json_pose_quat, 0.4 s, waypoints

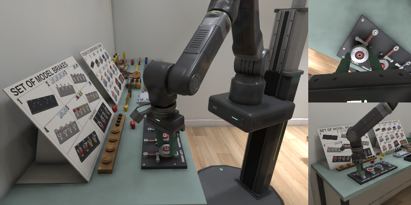R 568 164 47, -11 -3 -99, 27 -96 0, 45. Base. Camera 825 612 405, -40 -83 -38, -90 43 0
{"arm": {"position": [0.568, 0.164, 0.047], "rotation": [0.009, 0.989, 0.134, -0.057], "gripper": 0.045}, "base": [0.000, 0.000, 0.000]}

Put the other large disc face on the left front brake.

{"arm": {"position": [0.568, 0.164, 0.045], "rotation": [0.002, 0.991, 0.134, -0.003], "gripper": 0.035}}
